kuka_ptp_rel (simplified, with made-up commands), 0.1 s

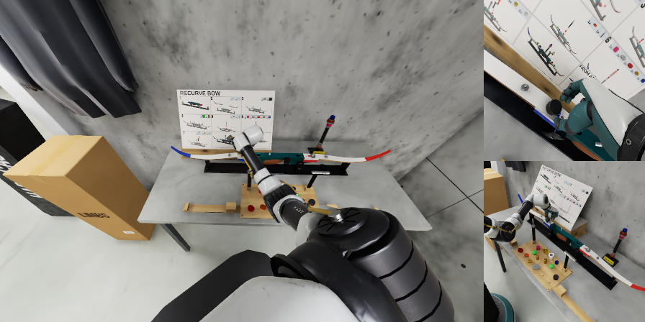R joints 30 20 69 3 -66 23, 581 -437 133, 0 0 -100, 88 -47 0, 39, tips 15 20 125, 23 72 125, 6 75 125, -10 40 66, -21 39 59. Torso joints 442. Base. Head -34 47. Camera 58 -50 756, 56 -38 -73, -57 -82 0

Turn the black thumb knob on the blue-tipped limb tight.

PTP_REL {A1 0.82, A2 -1.42, A3 -0.77, A4 -1.14, A5 0.13, A6 -0.38}
GRIP(39.8)
